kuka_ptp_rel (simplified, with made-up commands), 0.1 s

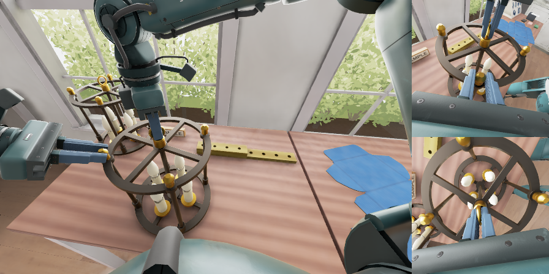R joints 133 4 -116 88 -44 75 147, 404 37 292, 0 0 -100, -98 -20 0, 7. L joints 102 81 -99 125 -42 46 -54, 382 161 272, 16 -85 -49, -98 -19 -1, 20. Torso joints 380. Base. Camera 112 -17 516, 74 -16 -66, -21 -98 0

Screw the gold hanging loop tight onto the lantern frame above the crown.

R: GRIP(0.0)
L: GRIP(16.1)
